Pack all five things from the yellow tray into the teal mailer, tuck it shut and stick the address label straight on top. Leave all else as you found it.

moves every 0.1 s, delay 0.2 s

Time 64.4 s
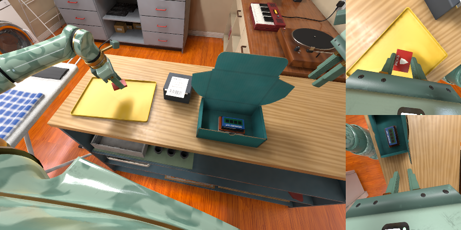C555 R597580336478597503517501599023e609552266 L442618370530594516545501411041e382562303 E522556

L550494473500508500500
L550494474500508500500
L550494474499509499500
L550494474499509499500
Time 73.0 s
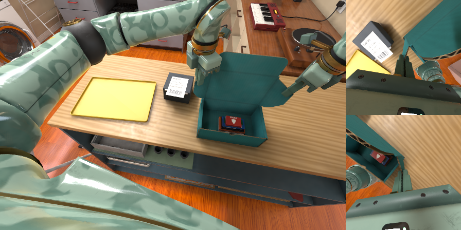C555 R587595337486597518578499562002e610564260 L519596349505600504551501414002e445552334 E522556

R491499496499520501500 L506500493501480500500e506499499
R491499496499519501500 L507500493500480500500e507495500
R491500496500519500500 L507500493500481499500e507496500
R490499497501519500500 L507500493501481499500e507497500
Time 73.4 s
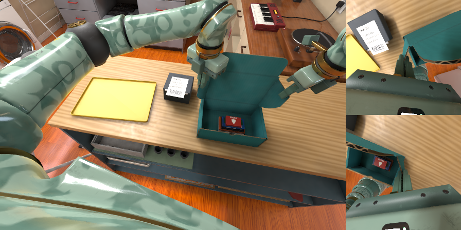C555 R585596336491597521592500540002e612564259 L521596346504600505571501430002e447552334 E522556

R490500496502519500500 L507500493503481499500e507496500
R489500496503519500500 L508500492504481499500e507495500
R489501496504519500500 L508501492505481498500e507493500
R489501495505518501500 L508502491506481497500e507495499
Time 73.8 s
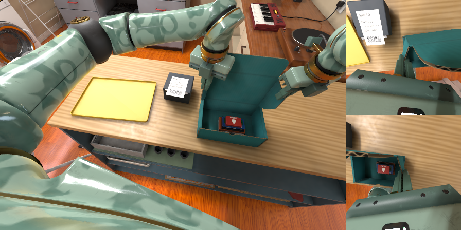C555 R582596334498597525599499512002e613563258 L523596344503600508588501453002e449551334 E522556

R489502494506517501500 L507502491507482497500e507494499
R489503493508516501500 L507503490509484496500e506491500
R490505493510514500500 L506505490511486496500e506489500
R491508490514509499500 L504508488514491495500e506487500
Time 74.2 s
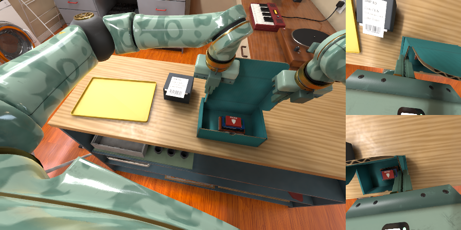C555 R578597332506594533599500484002e614564257 L526598341503598517598501480002e452549334 E522556

R493510487517504498500 L501509486517496495500e505484500
R494512486518499497500 L499511485518501496500e509483499
R496513487517497496500 L499512486519503497500e515481497
R496514489516496496500 L499513488518503498500e520482495
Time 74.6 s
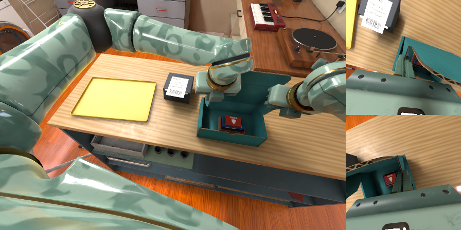C555 R576600328513585552596503471002e616570249 L527601336506592538600497492002e453543334 E522556

R497513490515496496500 L499512489517504498500e524483493
R497511491513496496500 L499510491514504499500e522486493
R497508493509496496500 L499508494511504499512e519490493
R497504497505497497500 L500504497507503500500
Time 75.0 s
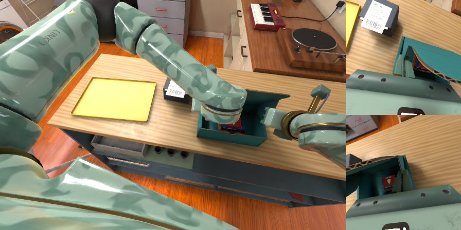C555 R575606323515569571597505475002e618577236 L525606331510580560599496488002e460536332 E522556

R497502499
hold
L502499499500501500500
hold
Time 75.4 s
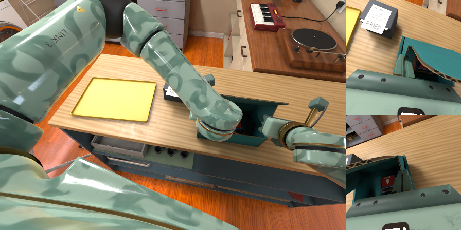C555 R575608322515563576597504477002e618580231 L525609330511575565599497487002e466534331 E522556

L500500498
L498503489495501501500e503498498
L496506479490501502500e501496499
Re498504500 L492505478487500499500e491496503
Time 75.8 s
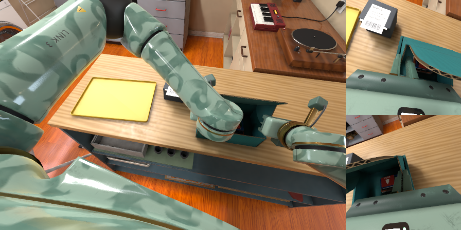C555 R575608322515564576597504478002e618580231 L525609330511575565599497486015e466534330 E522556

L487503483486499495500e476500508
L482501492485498491500e458504512
L479498500485498488500
L478496503486498487500
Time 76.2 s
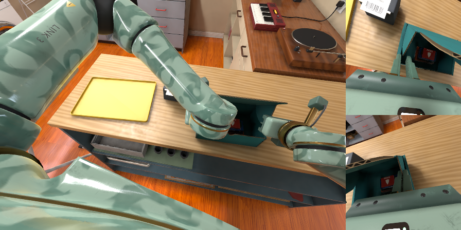C555 R575608322514564576598504479002e618580230 L520611322516587548599489488014e457533333 E522556

L480496503487498487500
L485495503487498487500
L491493503487497487500
L496491502487497487500
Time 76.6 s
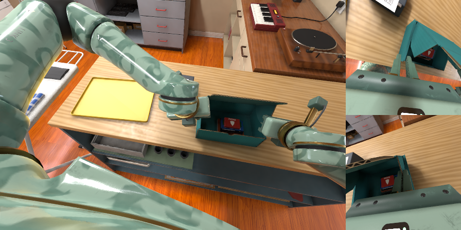C555 R575608322514564576598504479002e618580230 L513609323530590533595471494014e438537335 E522556

L500490502487498486500
L502490502487498486500
L503489502486497486518
L504489501486497486500
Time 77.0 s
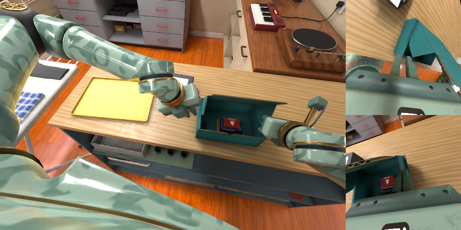C555 R575608322514564576598503479002e618580231 L512605324547587518588452505014e419544332 E522556

L504489501487498486500e478506491
L503488501487498486500e480507490
L503488502487498486500e481508490
L503488502487497486500
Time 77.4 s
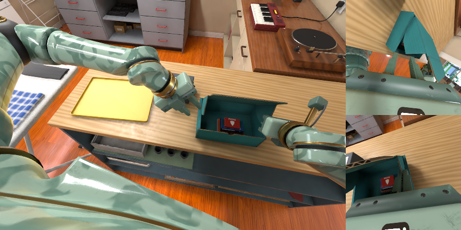C555 R575608322514564576598503479002e618580231 L513600324563578504576438519032e408548328 E522556

L503488501487498486500
L503487502486498486500
L503486502486498486500
L502486502487497486500
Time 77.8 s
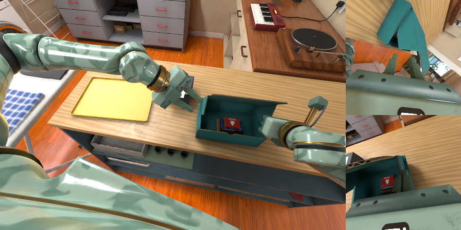C555 R575608322514564576598503479002e618580231 L515595325578563492561429534032e401551324 E522556

L503487502487497486500
L503487503487498486500
L503487502486498486500
L504488501486498486500
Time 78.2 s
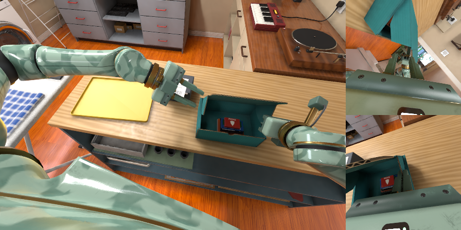C555 R575608322514564576598503479002e618580231 L516590327589544486545426550032e397556320 E522556

L506490500486498486500
L509492498486498486500
L510494498486498487500
L511495497487499488500
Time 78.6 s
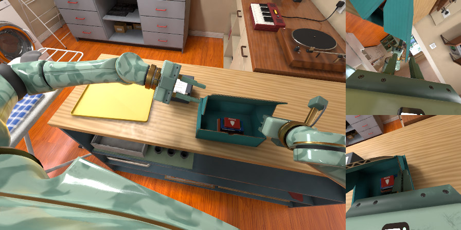C555 R575608322514564576598503479002e618580231 L518585328596522482528430566032e396566316 E522556

L510496497488499489500
L506497498493499493500
hold
L500499500500500499500
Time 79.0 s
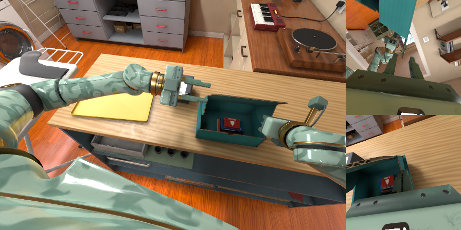C555 R575608322514564576598503479002e618580231 L522583327598502482516439578032e400578312 E522556

hold
hold
L508500498
L516500496
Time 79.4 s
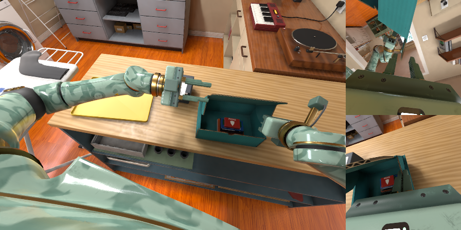C555 R575608322514564576598503479002e618580231 L522583327598501482515439578032e400580311 E522556

L519500496
L516500496
L510500498
hold
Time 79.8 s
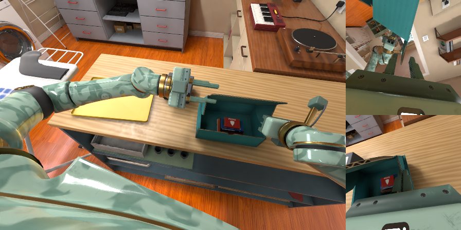C555 R575608322514564576598503479002e618580231 L528583326598501482515439578032e404581313 E522556

hold
L500499499500500500496
hold
L500499500500500500496
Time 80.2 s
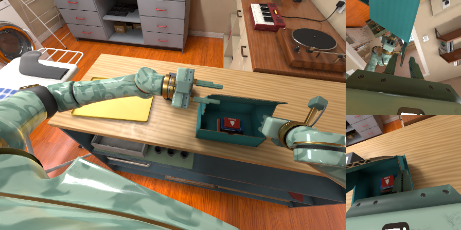C555 R575608322514564576598503479002e618580231 L530583325598501482515439578031e406581314 E522556

hold
L499500500500500500496
hold
L500500499500500500496
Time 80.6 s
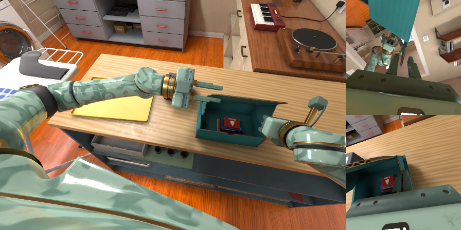C555 R575608322514564576598503479002e618580231 L530583325598501482515439578020e406581314 E522556

hold
L500499500500500500496
hold
L500500500500500500497
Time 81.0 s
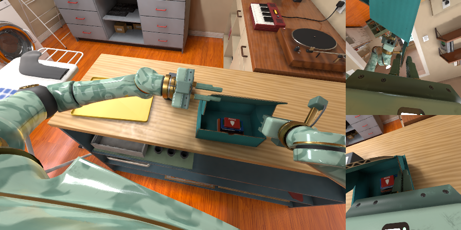C555 R575608322514564576598503479002e618580231 L530583325598501482515439578012e406581314 E522556

hold
L500500499500500500497
hold
L500499499500500500497
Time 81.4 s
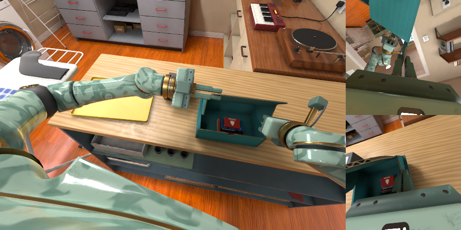C555 R575608322514564576598503479002e618580231 L530583325598501482515439578003e406581314 E522556

hold
R500500500500500500512
L500499499500501500506
hold
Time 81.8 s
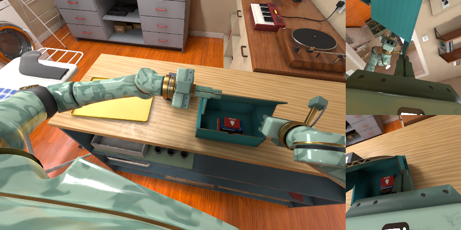C555 R575608322514564576598503479002e618580231 L530583325598500482514439578002e406581314 E522556

hold
R499500498 L500500499
R497505490495501501500
R496509481491500501500
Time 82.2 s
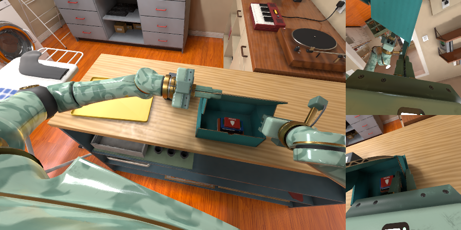C555 R575608322515564576598503478014e618580231 L530583325598500482514439578003e406582314 E522556

R501509478491495501500
R510506479493490501500 L500500499501500501500
R519501485497486500500 L500501498505500500500
R524497490500483499500 L499502496509500499500
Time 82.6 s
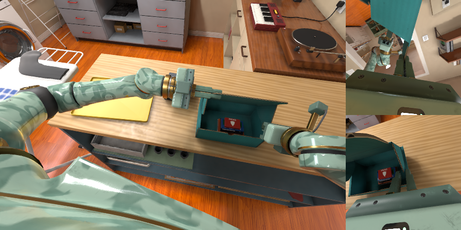C555 R575611315511572569598502482014e620579228 L530583325598500482514440578003e407582314 E522556

R523494495502482498500 L499504495514501498500
R520491498503482498500 L499506494517501497500
R515488501504481498500 L499507493519501497500
R511486503504481498500 L499507493519501497500
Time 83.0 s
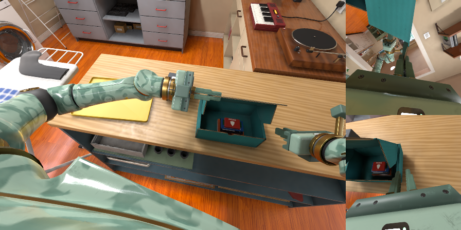C555 R584610312496572570600500506014e627567215 L530584324598500482513428568003e406583313 E522556

R508484504504481498500 L499508494519500496500
R507483505504481498540 L498509495519500497500
R506482506504481498540 L499508495520500497500
R506483506504481498540 L499508495520500497500
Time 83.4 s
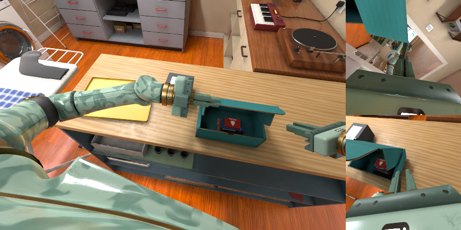C555 R588604313478568570594496533014e629559209 L529588321598500481509412547003e406587310 E522556

R505483505504481498526 L499509496519500497500
R505483505504481498500 L499510496519500497500
R502484505504481499500 L499510496520500497500
R499486505504481499500 L499510497520500497500
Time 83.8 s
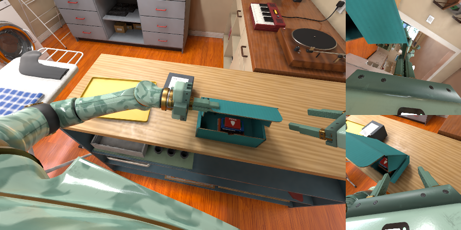C555 R591596315462565566582491557076e630555209 L529591319598500481504402521003e406590307 E522556

R493488505504481498500 L499510497519500497500
R487490505503482498500 L499511497519500497500
R478495505502483498500 L499510498519500497500
R470500505502484498500 L499510499519500497500
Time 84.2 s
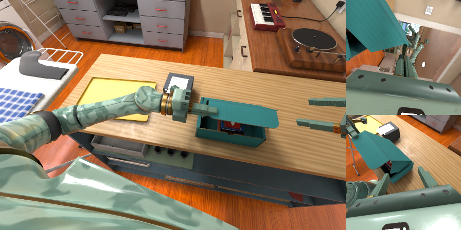C555 R590591318446563556563486576076e630556214 L528595318598500481499400494003e406594303 E522556

R465503505502486498500e496506523 L500510499520500497500
R463505504501487498500 L500510499520500497500
R463505504501487498500 L500510499519500497500
R463506504501487498500 L500511500519500497500
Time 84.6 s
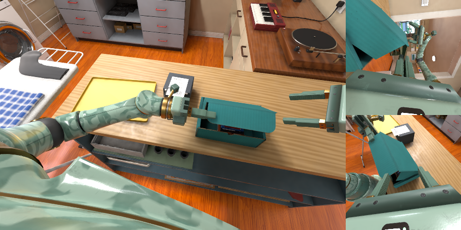C555 R577591320437563545545482588076e628560224 L528599318598500481494406467003e408598299 E522556

R463506505501488498500 L500510501519500496500
R464505505501488498500 L500510500519500496500
R470504504501490498500 L500509501519500496500
R477503502500492499500 L500509501519500496500
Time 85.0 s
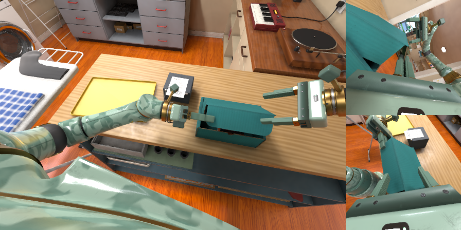C555 R562594322431564533527480594076e625563234 L528604318598500481490418443003e409600296 E522556

R487502500 L500508502519500497500
R495500500500499500500 L500508502519500497500
L500508502516500497500
L500506501513500498500
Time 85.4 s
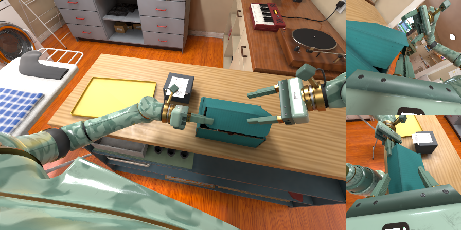C555 R554595322429565527518480596076e621566242 L529607319598500481486437423003e411603294 E522556

L500502501508500499500
hold
hold
hold
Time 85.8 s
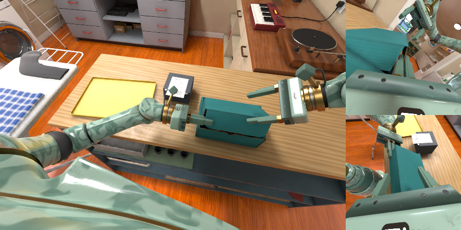C555 R553595323429565527518479596076e621566242 L529610319598501482484450415003e412604292 E522556

R494506500500500500503
R487512500500501500500
R484517500500502500500
R485518500500502500496
R490518500
